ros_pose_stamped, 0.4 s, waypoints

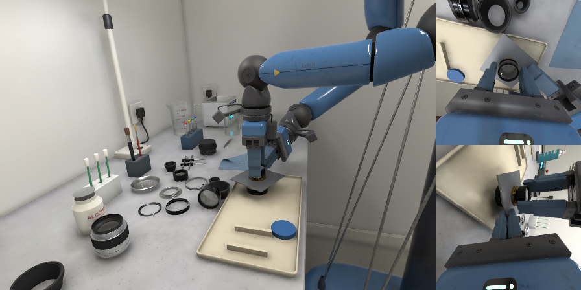R 402 -81 42, 69 57 -44, 34 28 90, 7. L 422 -29 68, 0 0 -100, -39 -92 0, 49. Base. Camera 544 517 330, -5 -94 -33, -99 8 -7
right_pose: {position: {x: 0.4019, y: -0.0808, z: 0.0421}, orientation: {x: 0.359, y: 0.769, z: 0.478, w: 0.224}}
right_gripper: {position: 0.0071}
left_pose: {position: {x: 0.4217, y: -0.0288, z: 0.0685}, orientation: {x: 0.980, y: -0.198, z: -0.001, w: 0.002}}
left_gripper: {position: 0.0487}
base: {forward: 0.0000, left: 0.0000, turn_left: 0.000}

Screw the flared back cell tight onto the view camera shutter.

right_pose: {position: {x: 0.4017, y: -0.0808, z: 0.0402}, orientation: {x: 0.360, y: 0.773, z: 0.473, w: 0.223}}
right_gripper: {position: 0.0001}
left_pose: {position: {x: 0.4224, y: -0.0285, z: 0.0691}, orientation: {x: 0.990, y: 0.144, z: -0.001, w: 0.002}}
